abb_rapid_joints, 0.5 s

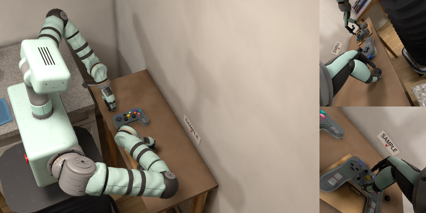R joints 65 34 -89 120 59 -109 141, 372 -40 50, 0 0 -100, 100 -2 0, 30, tips 13 10 105, 13 68 106, 5 37 62. L joints 76 81 -122 116 -39 12 88, 316 274 20, 0 0 -100, -25 97 0, 13, tips 13 -22 104, 13 -57 106, 5 -37 62. Torso joints 327. Base. Camera 4 -836 1452, 29 55 -78, 90 -43 3
T_ROB_R: MoveAbsJ [64.7,33.8,-88.6,119.7,59.2,-109.5,141.4], vmax, fine, tool0;
T_ROB_R: g_MoveTo 29.8;
T_ROB_R: Set_thumb [13.5,10.2,104.9];
T_ROB_R: Set_index [13.1,68.3,105.7];
T_ROB_R: Set_middle [5.3,36.9,62.5];
T_ROB_L: MoveAbsJ [76.4,81.2,-122.3,116.5,-38.6,11.7,88.0], vmax, fine, tool0;
T_ROB_L: g_MoveTo 12.6;
T_ROB_L: Set_thumb [12.7,-21.9,104.3];
T_ROB_L: Set_index [13.0,-57.1,105.6];
T_ROB_L: Set_middle [5.5,-37.1,62.0];
Set_torso [326.6];
Set_base [0.0,0.0,0.0];

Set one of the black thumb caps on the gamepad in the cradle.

T_ROB_R: MoveAbsJ [64.5,40.7,-87.5,125.5,59.4,-108.5,139.7], vmax, fine, tool0;
T_ROB_R: g_MoveTo 30.5;
T_ROB_R: Set_thumb [13.2,9.8,104.8];
T_ROB_R: Set_index [13.1,68.7,104.8];
T_ROB_R: Set_middle [5.3,36.8,61.8];
T_ROB_L: MoveAbsJ [75.7,80.9,-122.1,116.3,-38.4,11.2,87.7], vmax, fine, tool0;
T_ROB_L: g_MoveTo 4.7;
T_ROB_L: Set_thumb [13.2,-27.2,104.0];
T_ROB_L: Set_index [13.4,-48.2,104.4];
T_ROB_L: Set_middle [5.4,-37.2,61.4];
Set_base [0.1,0.0,0.0];
